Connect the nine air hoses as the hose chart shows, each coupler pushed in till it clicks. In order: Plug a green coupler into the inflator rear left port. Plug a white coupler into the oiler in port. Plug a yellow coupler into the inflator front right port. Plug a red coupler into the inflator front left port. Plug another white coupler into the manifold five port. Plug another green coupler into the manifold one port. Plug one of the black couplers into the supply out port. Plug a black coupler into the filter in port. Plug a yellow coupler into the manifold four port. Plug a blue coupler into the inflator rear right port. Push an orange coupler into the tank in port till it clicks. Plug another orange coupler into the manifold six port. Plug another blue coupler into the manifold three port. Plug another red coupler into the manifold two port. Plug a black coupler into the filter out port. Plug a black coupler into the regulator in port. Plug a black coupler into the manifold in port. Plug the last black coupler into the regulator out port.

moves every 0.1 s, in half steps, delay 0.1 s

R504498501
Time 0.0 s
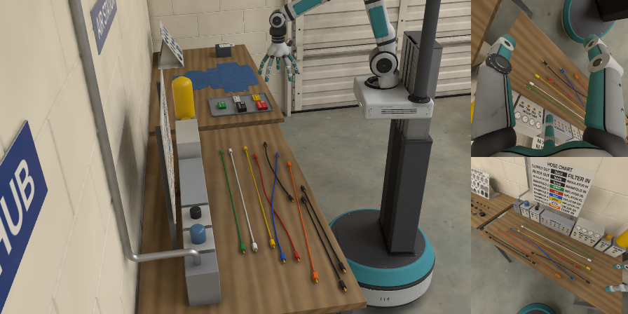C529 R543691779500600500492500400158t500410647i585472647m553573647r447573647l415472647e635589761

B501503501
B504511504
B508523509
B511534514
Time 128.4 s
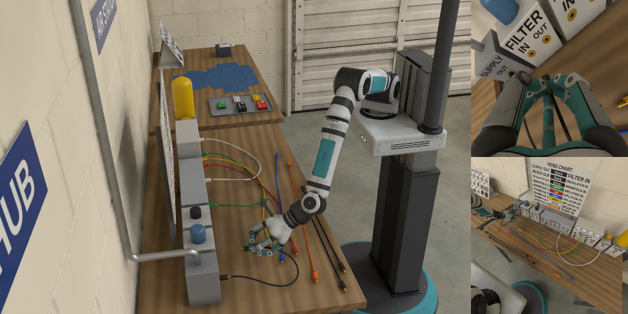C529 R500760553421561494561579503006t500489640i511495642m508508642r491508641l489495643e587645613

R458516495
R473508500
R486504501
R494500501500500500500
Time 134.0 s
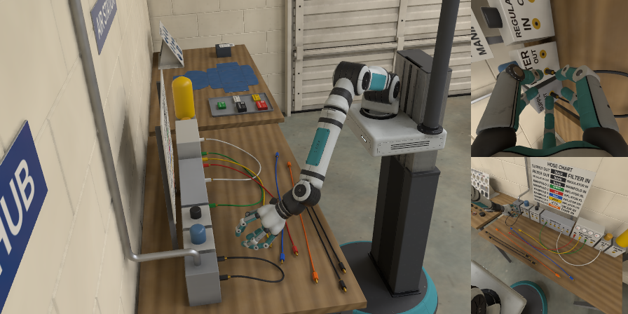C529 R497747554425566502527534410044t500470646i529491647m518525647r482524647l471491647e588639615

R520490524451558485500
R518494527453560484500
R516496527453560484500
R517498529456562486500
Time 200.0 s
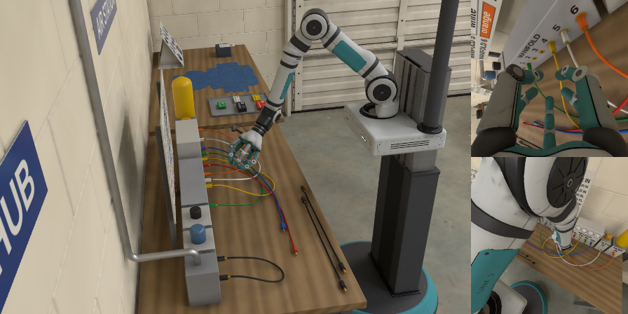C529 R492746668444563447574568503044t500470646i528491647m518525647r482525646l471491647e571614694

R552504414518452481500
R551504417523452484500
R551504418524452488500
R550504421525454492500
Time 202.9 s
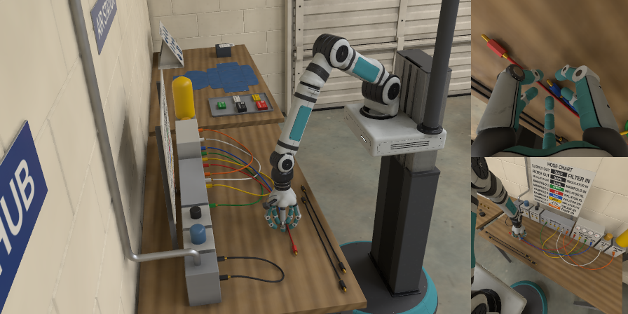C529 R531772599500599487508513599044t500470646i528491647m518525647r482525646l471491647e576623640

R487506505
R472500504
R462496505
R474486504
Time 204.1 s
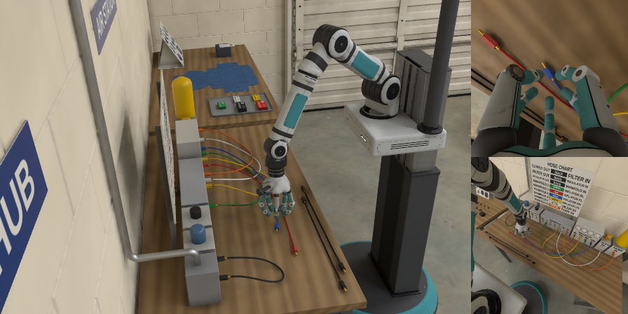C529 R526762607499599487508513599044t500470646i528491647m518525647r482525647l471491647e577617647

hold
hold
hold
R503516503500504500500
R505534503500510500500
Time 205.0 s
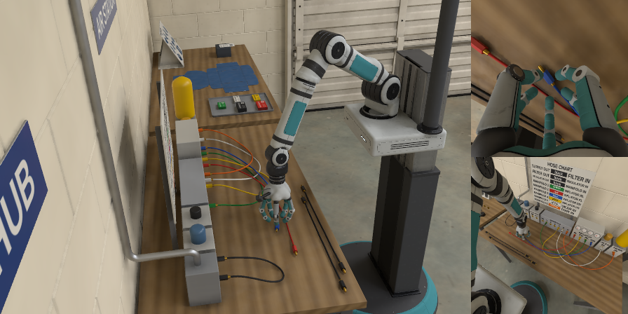C529 R526771607498599487515513598044t500470646i528491647m518525647r482525647l471491647e574622644

R501522504
R501512504t500501500i498501500m499498500r501499500l502501500
R503506503t500501500i495502500m497496500r503496500l505502500
Rt500501500i495502500m497496500l505502500
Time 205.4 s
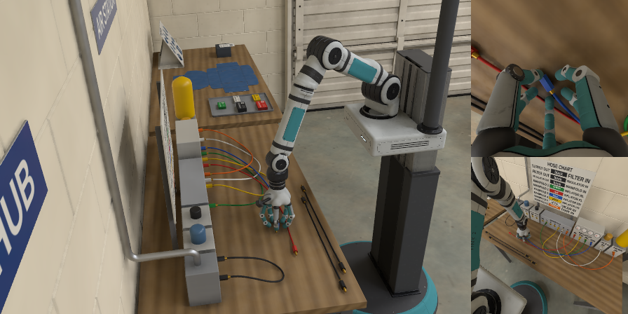C529 R526776607498599486516514598045t500469647i528491647m517524647r482524647l472491647e572626643

Ri495502500m497496500r503496500l505502500
R503504503i498501499m499499499r501499499l502501499
Rt500505498i495502497m497496497r503496497l505502497
Rt500508497i491503495m495493496r505493496l509503495
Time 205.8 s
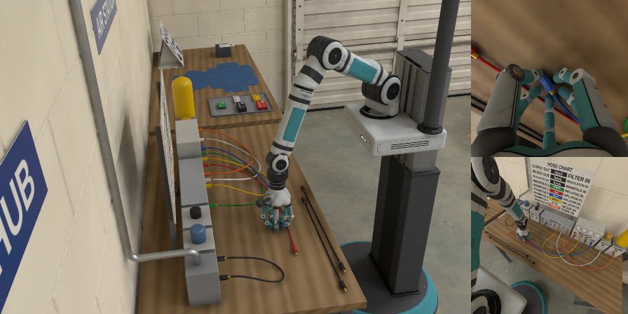C529 R526776607497599486516514598038t500469647i523493647m514520646r486520646l477493647e572626643

Rt500508497m495493496
hold
Rt500505499
Rm498497499
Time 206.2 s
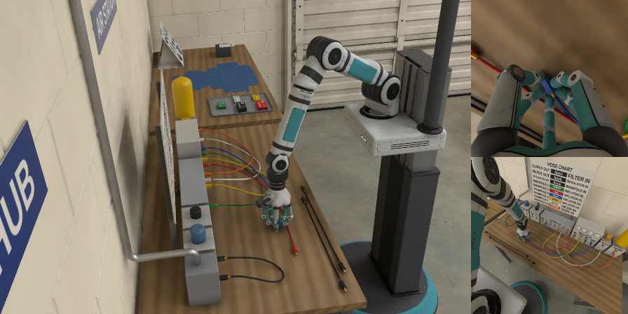C529 R526776607497599486516514598027t500473645i515495642m511515643r489515643l484495642e571626643

R503500505492500500500t500506498i499500500l501500500
R504498507484500502500i498500500r502497499
R504496509480500503500l502500500
R504492507478500503500t500505498m498496498r503496498
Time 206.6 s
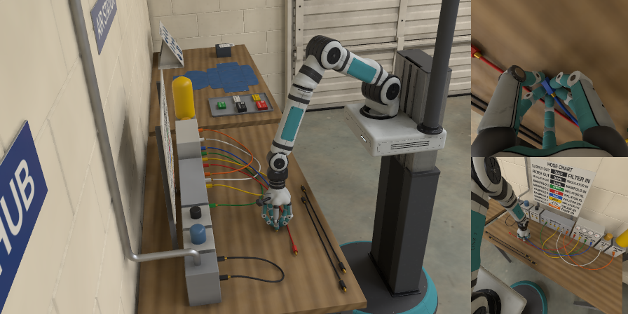C529 R526776607497598480516520597026t500474645i514496642m511515644r489515643l486496642e571625645

R503492505478500503500t500506498i498501499m497496498
R501492506479500505500
R502492508477500505500m497497499l502501500
R502494508472500504500i498501499r503497499l502501499
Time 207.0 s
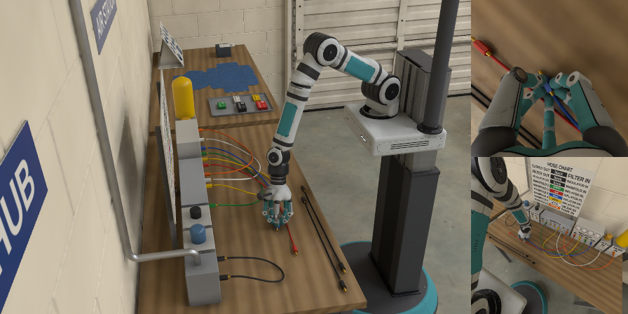C529 R527775607495594465515535592020t500479643i513496642m510513643r490513643l487495642e569624649

R502496508468500505500t500501500
R501496506470500505500l503501499
R501496506476500503500t500501500i498501499m497497498
R501498506484500504500t500501500m496497498
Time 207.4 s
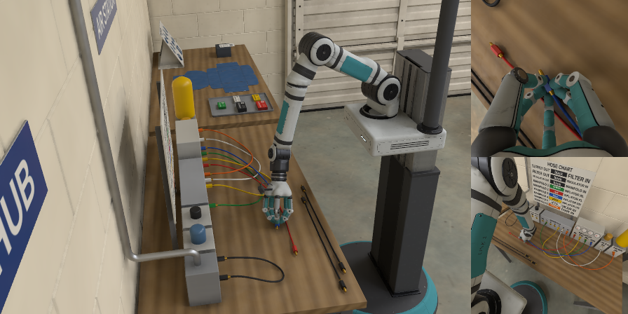C529 R527774608492584447514554583018t500480643i513496642m510512643r490512643l487495642e566626655

Rt500502500i497501499r503497498
hold
Rm496497498l503502498
Rt500501500i496501499r504497498l504502498
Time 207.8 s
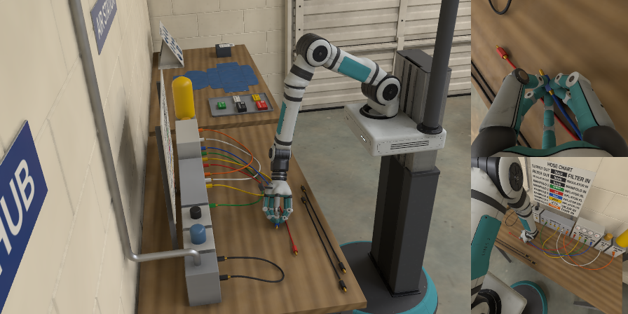C529 R527774608490580441513560579017t500482643i512496642m510511643r490512643l487495643e564627657

Rt500503498i494502497m494494496r506494496l507503496
R502494502t500512493i482506488m487484487r513485488l518507488
R502490502t500521487i471510476m480475475r520475476l529510476
R500482502t500519487i470511473m479475473r520475473l530511473
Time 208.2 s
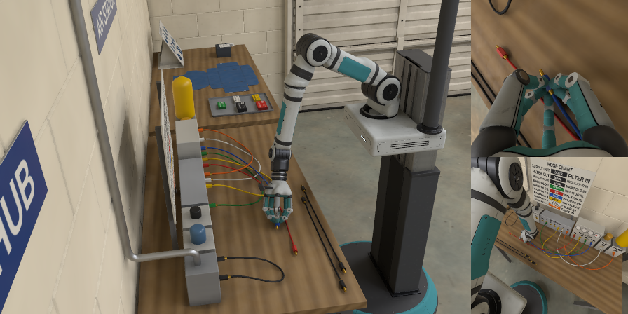C529 R527774608490580441513560579012t500485642i511495642m510510643r491510643l488495643e564627657

R500474502i470511473r520476474l530511473
R499460504506502499500t500516489i469511473m479476474l531512473
R498448509514506499500
R488442519524516499500
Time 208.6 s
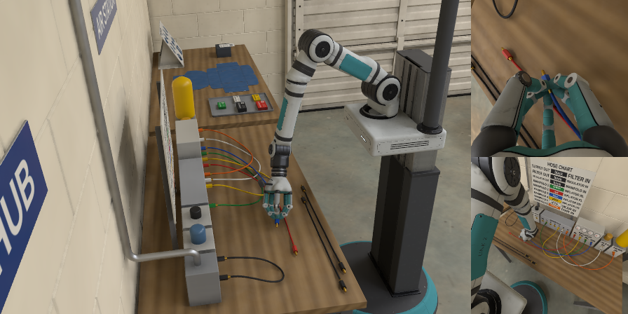C529 R526768609490581442514558580007t500489640i511495643m509507642r491508642l489495643e567622658

R479446532531526501500i469511472r521476474
R470460546532534507500
R462474558531542511500
R457484563528546516500
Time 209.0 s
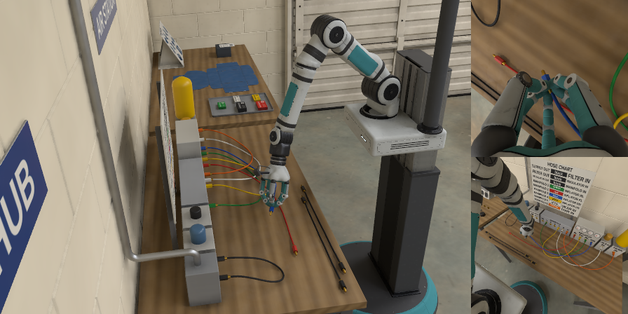C529 R522758615481591462527542587006t500490640i510496643m509507642r491508642l489496643e577611658

R456492566525546521500
R456498568524546523500
R456502568520546526500
R458502565515544529500
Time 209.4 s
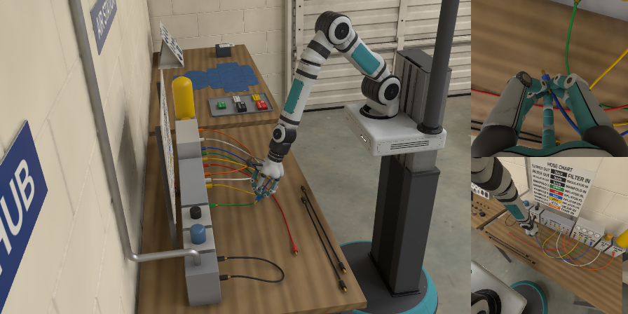C529 R511756630460591489551531580006t500490640i510496643m509507642r491508642l489496643e580609657

R457502563510542533500
R452506560503540538500
R445510556493536543500
R442516544486532544500
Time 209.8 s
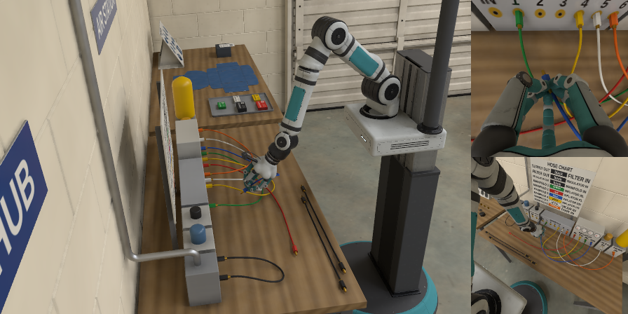C529 R501756643440580510565540564006t500490640i510496643m509507642r491508642l489496643e576614655

R440520534477526544500
R441524522476518538500
R445526511476512530500
R451524503486506518500
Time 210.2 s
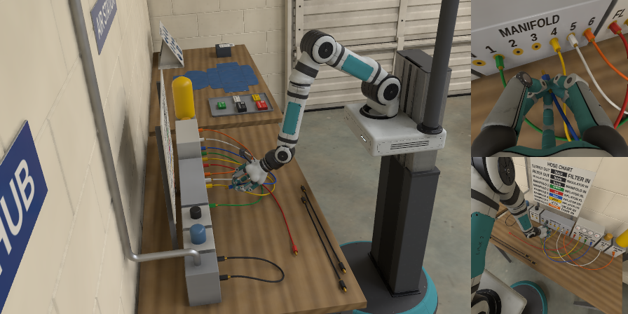C529 R487760650422561514560567544006t500490640i510496643m509507642r491508642l489496643e566625654

R459520501494502508500
R471514500
R484508500
R492502502
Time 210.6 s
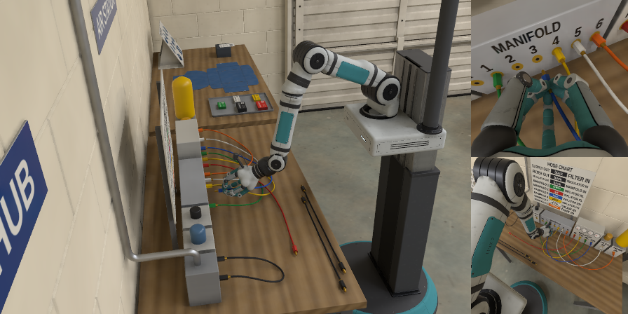C529 R478764650417555512555575537006t500490640i510496643m509507642r491508642l489496643e561633655

hold
hold
R494496501495500505500
R485494499492500510500
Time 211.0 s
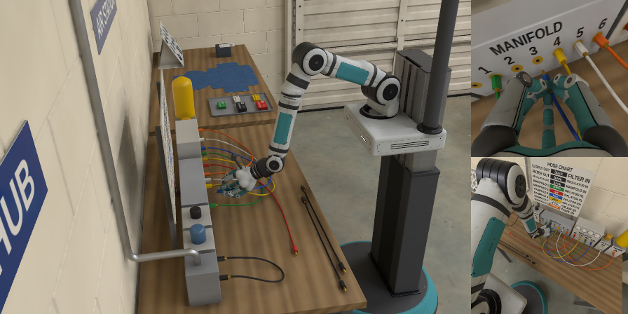C529 R477765650417555512555575537006t500490640i510496643m509507642r491508642l489496643e560634655

R483492498489500513500
R484492500488502511500
R485496499494502508500
R487500499
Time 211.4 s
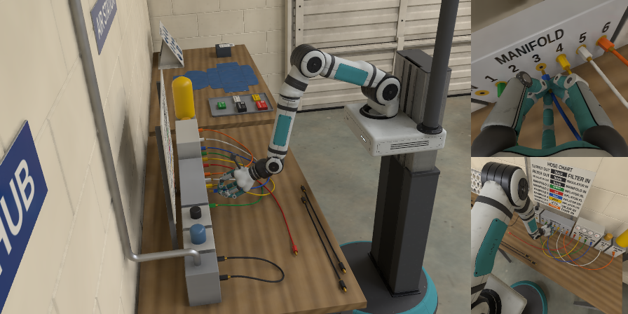C529 R473764649414549509550581531006t500490640i510496643m509507642r491508642l489496643e559636655

R492504500
R494504501
R498502500
R498502500
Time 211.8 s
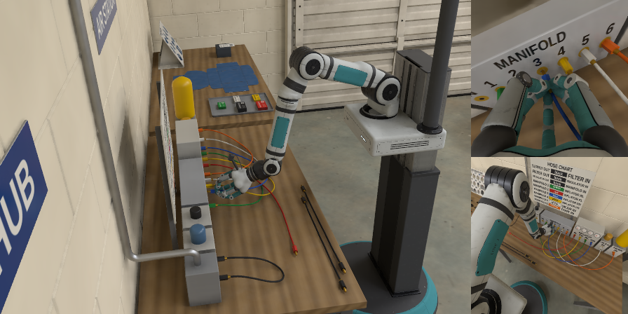C529 R470764649413548509548582530006t500490640i510496643m509507642r491508642l489496643e558638655

R496500501
R494498501
R492496502
R490494500
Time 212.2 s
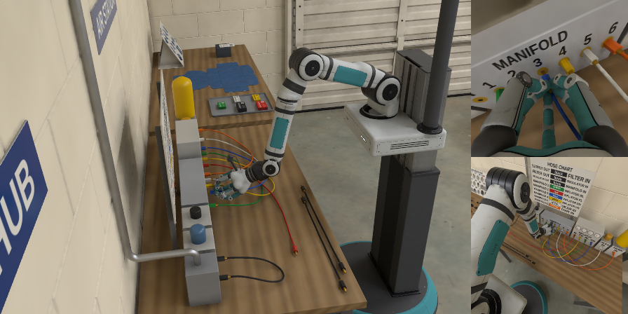C529 R469765649413548509548582531006t500490640i510496643m509507642r491508642l489496643e558639655

hold
hold
Rt500516488i468511471m478476473l532511471
R498496502
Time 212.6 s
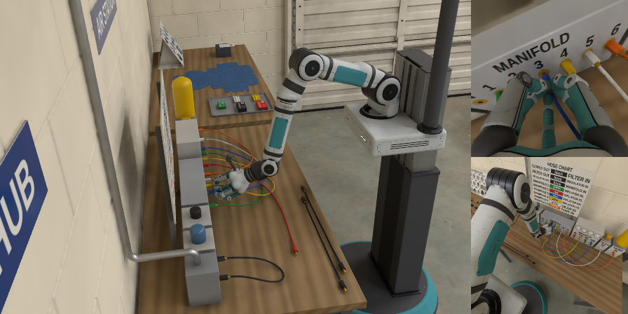C529 R468765649413549509549582531006t500490640i510496643m509507643r491508642l489496643e557639655

hold
R492498500
R485498499
R481498498
R477496497
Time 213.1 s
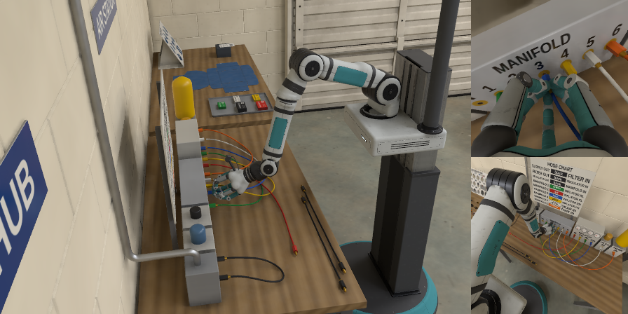C529 R468765648413549509549582531006t500490640i510496643m509507643r491508642l489496643e557640655

R475494498
R472494496
R472494496
hold
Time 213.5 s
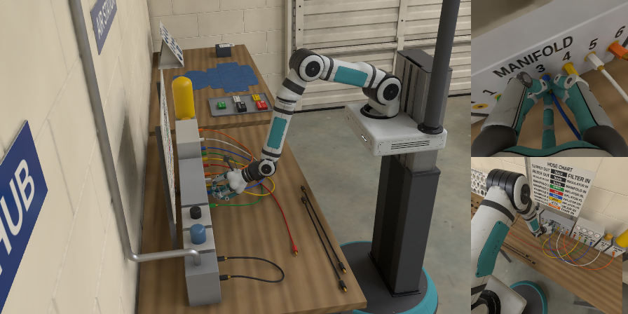C529 R466765648413549509549581531006t500491640i510496643m509508643r491508642l489496643e557640655

R479494499
hold
hold
R490496500t500512491i472510475m480478476r519478477l528510475
R502496502t500500499i488504490m490492491r509492491l512504490
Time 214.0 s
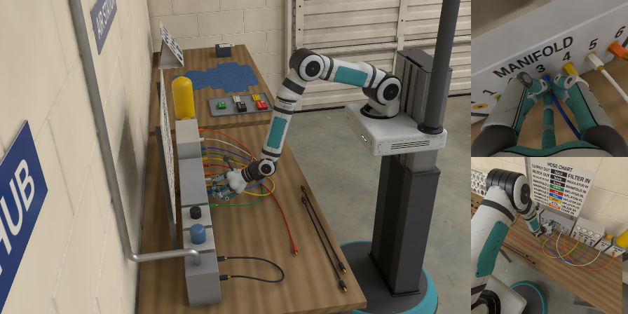C529 R466765648413549509550581531006t500491640i510496643m509508643r491508642l489496643e557640655

R507496503t500485505i510497501m503510502r496509502l490497501
R511494504t500480506i518495503m508517504r491516504l482495503
R526482506i520495504m509519504r490518505l480494504
R541468507i513496503m507512503r493512503l487496503
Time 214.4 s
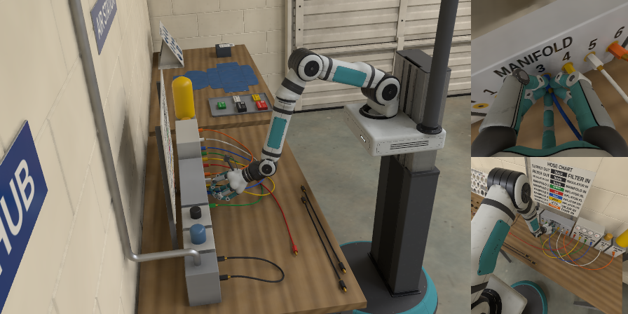C529 R466764648413548509549582531015t500483642i513495643m510511643r490511643l486495643e557639655

R551448509499496496500i505499501m503504501r498504501l495499501
R559434507502492489500
R570428494503484479500i499500500m500499500l501500500
R578434474503476470500
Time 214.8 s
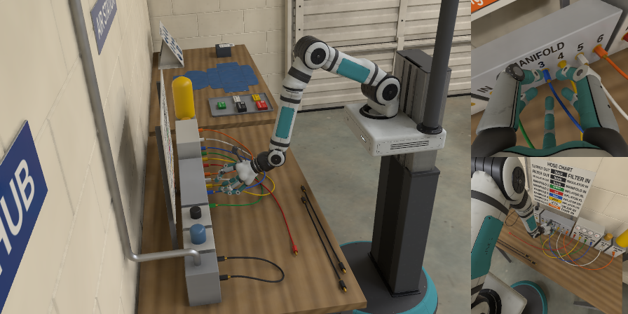C529 R477754649414551506550580532045t500470646i529491646m518525647r482525647l471491646e564627657

R578456445507468468500
R573480424509462467500
R568498413509458469500
R566504411510456471500
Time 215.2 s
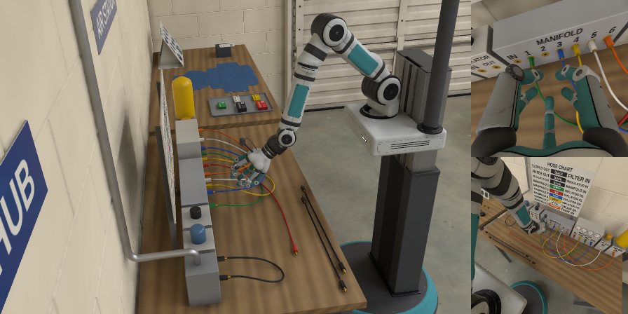C529 R494746638428569492557566548044t500470646i528491646m518525647r482524646l471490646e578610659

R563506409512456471500
R561504410514456472500
R561504410515456474500
R561504410515454474500
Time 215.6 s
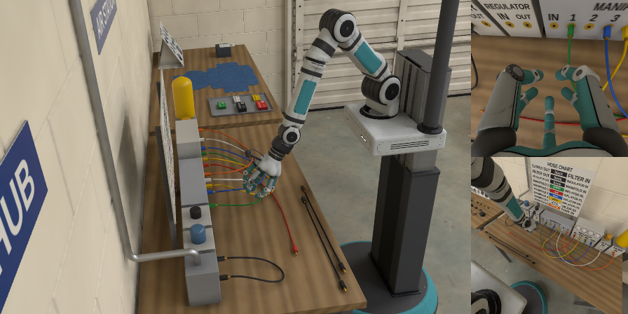C529 R507747618448583479551550571044t500470646i528491646m518525647r482524646l472490646e584607655

R561504410513454476500
R561504410513454476500
R561504408514454478500
R559504410514452480500
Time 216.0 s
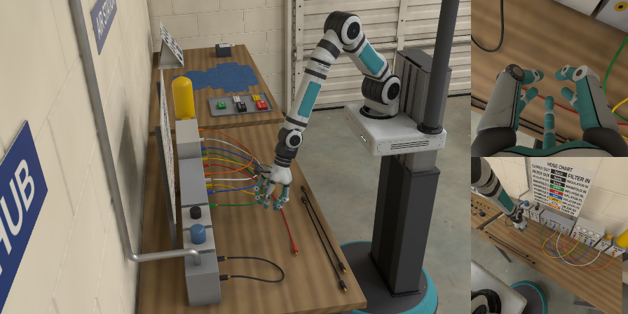C529 R521749599471592475531534589044t500470646i528491646m518525647r482524646l472490646e587608649

R560508412514452480500
R557512417516454482500
R547524430515460484500
R537534446513468487500
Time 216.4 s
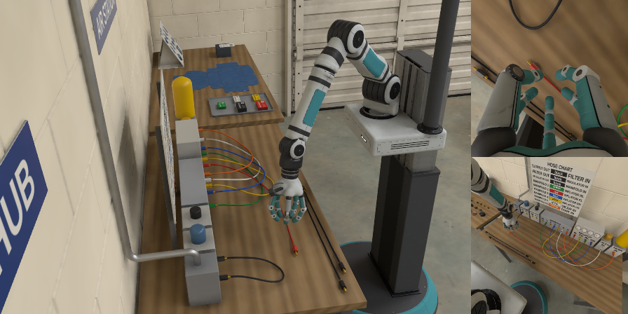C529 R534752581492598480502520598044t500470646i528491646m518524647r482524646l472490646e588613639

R523540468508480490500
R511536487503492495500
R506524499
R502514502500500500500
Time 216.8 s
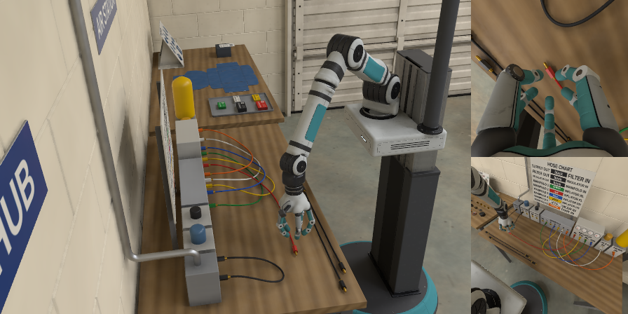C529 R539760572501599487488513598044t500470646i528491646m518524647r482524646l472490646e585622631

hold
hold
hold
hold
R501518506500502500500
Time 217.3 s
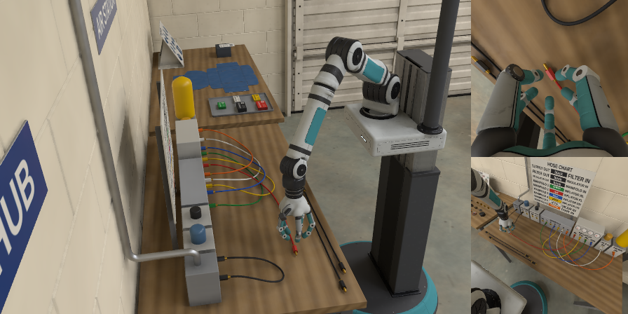C529 R539762572502599487488513598044t500470646i528491646m518524647r482524646l472490646e585623630

R500536508500506500500
R500544510500508500500
R500540510500506500500
R502536508
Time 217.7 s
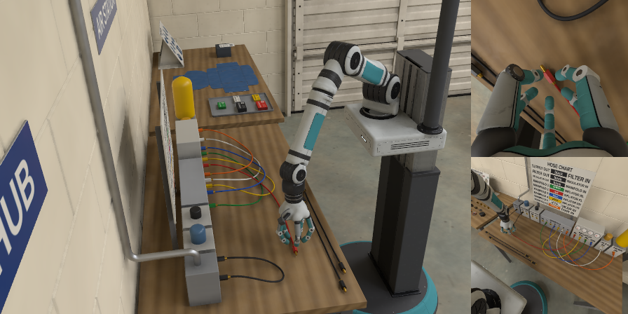C529 R539769573501599487491513599044t500470646i528491646m518524647r482524646l472490646e583627628

R503532503
R502522502
R502514502t500501500i499501500m499499500r501499500l501501500
Rt500499500i496502500m497496500r503496500l504502500
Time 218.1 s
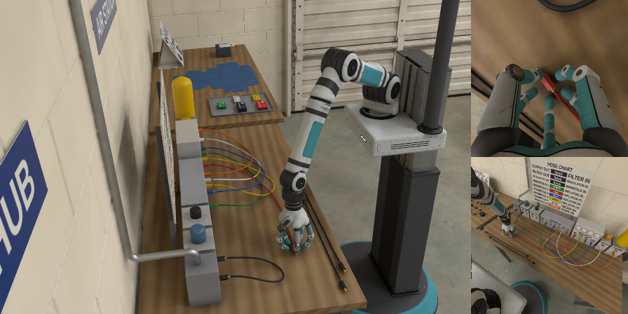C529 R539775574501599487492513599044t500470646i528491646m518524647r482524646l472490646e581631626

R503506505500502500500
R503504505i496501500m497496500r503496500l504501500
Ri499500500m499500500r500499500l501500500
Rt500504499i495501498m497497498r502496498l504501498
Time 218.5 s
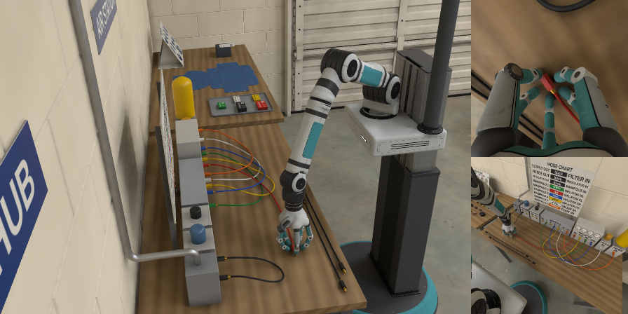C529 R539776574501599486493514599039t500468646i524492646m515520646r485520646l475492646e580632626

Rt500508498i491503496m495493496r505493496l508503496
Rt500508498m495493496r505493496l508503496
Rt500507498i494502497m496494497r504495497l507502497
Rt500506498i496501498
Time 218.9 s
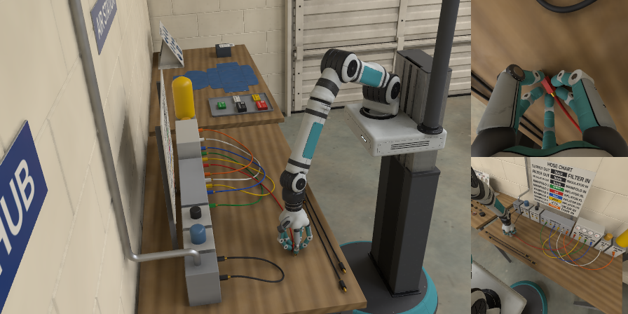C529 R539776574501599486493514599027t500472645i517495643m511515643r489514643l483495643e580632626

R503502505500500500500r502497499
R504500507489498498500
R504496509479498497500
R502492510473500498500r503497499l501500500
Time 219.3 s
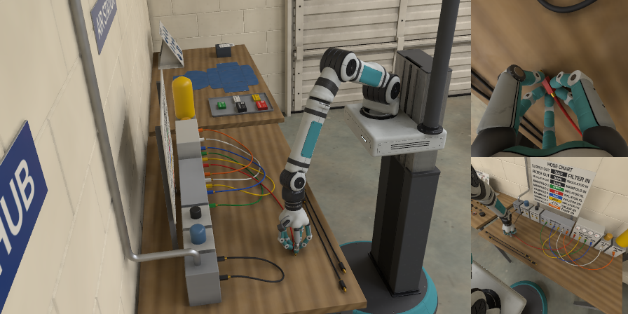C529 R539776574501598483493517598026t500473645i515495642m511515643r489514643l485495642e580631627

R500490508473500498500m497496499r503497498
R500492508475500498500i498501500
R501492506473500498500t500503500l501501500
R502494508471500498500t500502500r503498499l502501500
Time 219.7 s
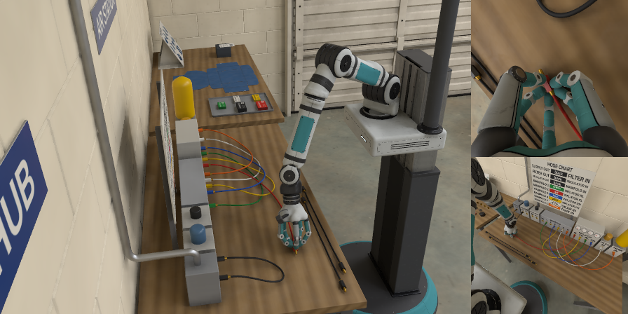C529 R539775575503593464493536593020t500477644i514495642m510513643r490512643l486495642e577629632

R500494508469500497500t500502500i498501500m497498499
R499496506471500498500t500502500m497497499r504497499l502501500
R499496506477500499500i497501499m497497498l502501499
R501498504485500499500t500502500m496496498r504497498l503501499
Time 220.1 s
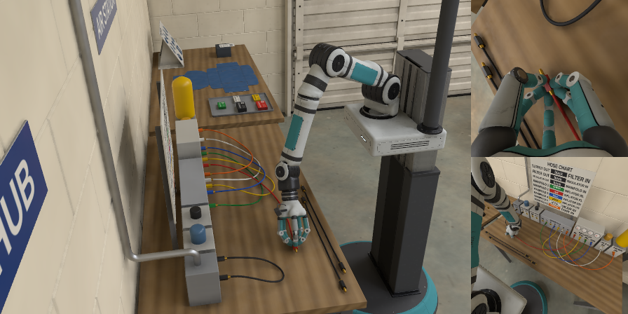C529 R539774575504583444494556582018t500480644i513496643m510512644r490511643l487496643e573630637

Rt500502500i496501499r504497498l503501499
Rt500502499
Rr505496498l504501499
Rt500502500i496502498m495496498
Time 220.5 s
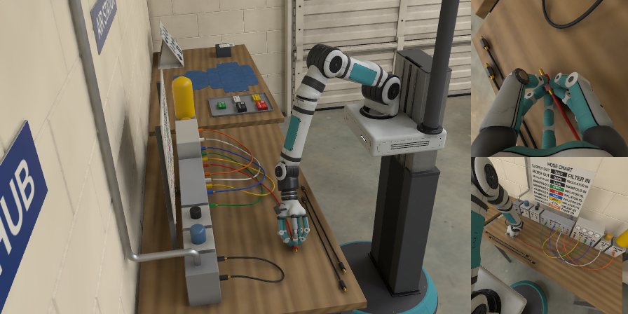C529 R539774575505580440494560580016t500481644i512495643m510511644r490511644l487496643e571631638

Rt500505498i491504495m492492494r508492494l509503495
R500494502t500514492i479508485m485482484r515482484l520507485
R502488502t500522484i468511472m478473471r522473471l531511472
R503480503t500519487
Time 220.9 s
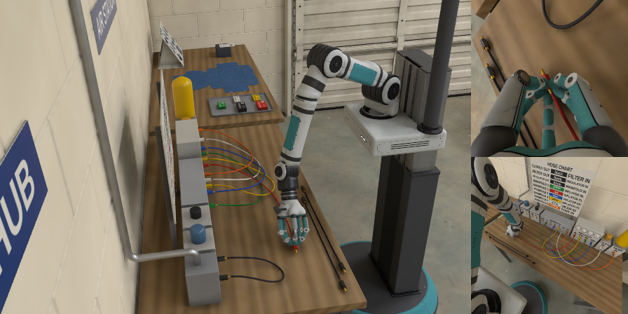C529 R539773575505580440494560580009t500487641i511495643m509508643r491508643l489495643e571631638

R501472504502502502500i469511472
R499456506507504503500
R496442511511510502500
R486440528517520504500l531512473
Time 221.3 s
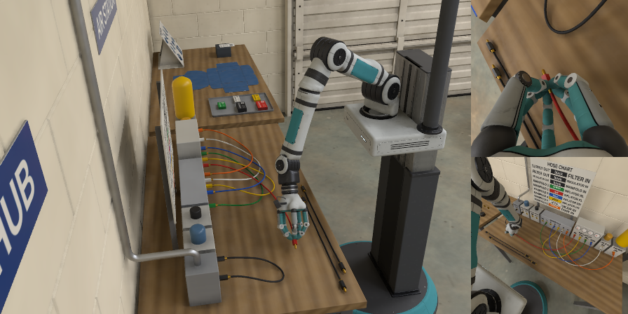C529 R538766576502582443495557582006t500489640i511495643m509507642r491506642l489495643e574626639

R474448547524530507500
R461462562525540509500
R455476574523546511500
R453490581522548514500
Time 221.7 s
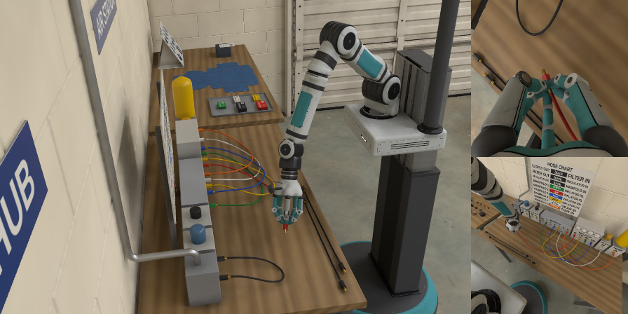C529 R531757587486590458514544589006t500489640i511495643m509507642r491506642l489495643e582614644

R451496581518550516500
R451500583515550519500
R454502585513550520500
R452502585511550522500
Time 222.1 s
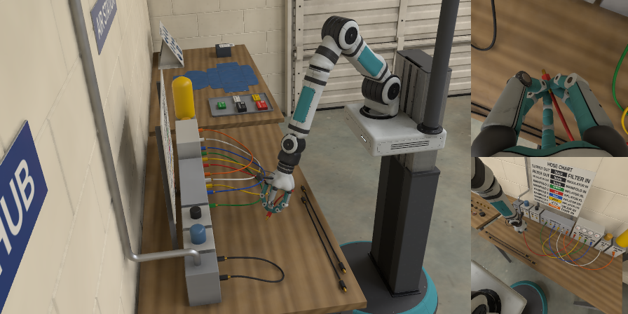C529 R520756604464591478541536584006t500489640i511495643m509507642r491506642l489495643e584611647

R452502587508548525500
R450502587502548528500
R449502583497546531500
R447506580491542533500
